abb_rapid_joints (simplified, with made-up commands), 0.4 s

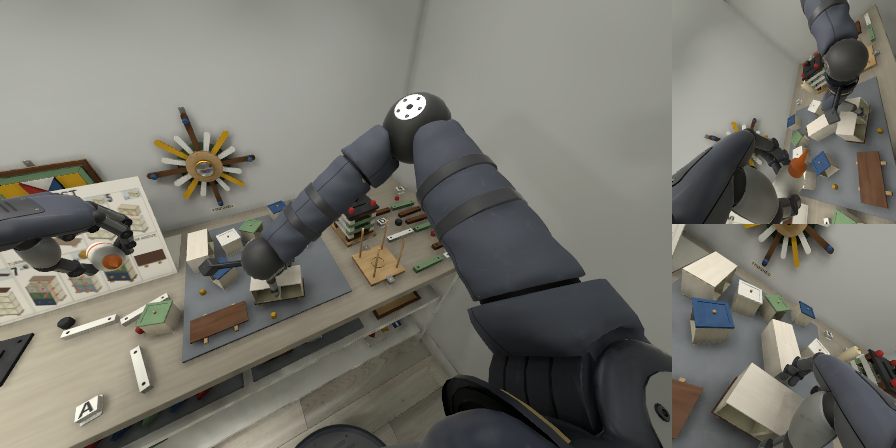R joints 111 13 -127 113 61 -69 124, 505 -44 92, 0 0 -100, 97 -26 0, 75, tips 15 2 124, 24 91 126, 7 92 126, -10 41 66, -22 38 59. L joints 101 65 -73 125 89 -67 6, 471 180 324, 28 6 -96, -57 81 -12, 29, tips 15 -24 124, 24 -68 125, 7 -69 125, -10 -43 56, -22 -42 51. Torso joints 702. Base. Head -26 42. Camera 126 -36 581, 67 -32 -66, -43 -90 0
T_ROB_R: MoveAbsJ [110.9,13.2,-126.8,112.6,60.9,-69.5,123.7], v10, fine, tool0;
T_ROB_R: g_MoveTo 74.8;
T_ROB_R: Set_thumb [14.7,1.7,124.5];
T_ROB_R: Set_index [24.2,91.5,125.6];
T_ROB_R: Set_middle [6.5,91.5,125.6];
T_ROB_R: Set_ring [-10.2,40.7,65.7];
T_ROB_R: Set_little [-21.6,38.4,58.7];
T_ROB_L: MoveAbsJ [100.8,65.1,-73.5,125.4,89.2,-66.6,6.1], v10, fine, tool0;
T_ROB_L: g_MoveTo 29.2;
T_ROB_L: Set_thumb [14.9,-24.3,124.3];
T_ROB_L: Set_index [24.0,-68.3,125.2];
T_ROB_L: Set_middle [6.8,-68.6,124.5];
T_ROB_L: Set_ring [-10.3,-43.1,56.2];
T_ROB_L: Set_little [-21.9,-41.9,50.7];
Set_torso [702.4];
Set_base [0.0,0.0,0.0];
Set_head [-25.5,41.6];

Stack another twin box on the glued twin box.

T_ROB_R: MoveAbsJ [116.5,16.1,-124.0,115.2,66.0,-70.2,119.2], v150, fine, tool0;
T_ROB_R: g_MoveTo 74.9;
T_ROB_R: Set_thumb [14.7,2.2,124.5];
T_ROB_R: Set_index [24.1,92.0,125.6];
T_ROB_R: Set_middle [6.5,92.1,125.6];
T_ROB_R: Set_ring [-10.2,40.7,65.9];
T_ROB_R: Set_little [-21.2,38.2,58.3];
T_ROB_L: MoveAbsJ [100.8,64.8,-73.7,125.7,88.5,-66.8,6.6], v10, fine, tool0;
T_ROB_L: g_MoveTo 14.2;
T_ROB_L: Set_thumb [17.6,-45.3,118.2];
T_ROB_L: Set_index [22.8,-57.8,122.3];
T_ROB_L: Set_middle [5.5,-58.8,121.2];
T_ROB_L: Set_ring [-10.5,-43.4,56.1];
T_ROB_L: Set_little [-21.4,-41.4,51.6];
Set_torso [703.8];
Set_base [0.1,0.0,0.0];
